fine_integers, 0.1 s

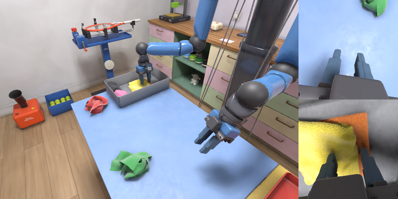R 369 -387 39, -5 0 -100, -100 0 5, 44. L 525 212 141, 50 -18 -85, -35 -94 0, 28. Base. Camera 850 402 607, -42 -66 -62, -83 56 -3
36852,-38743,3921,21987,-21931,-649,4388,52542,21229,14105,28846,-5151,8310,2765,0,0,0

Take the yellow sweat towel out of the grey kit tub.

36861,-38742,3492,21899,-22035,-578,3788,52552,21234,14100,28846,-5151,8310,2766,-3,-5,1
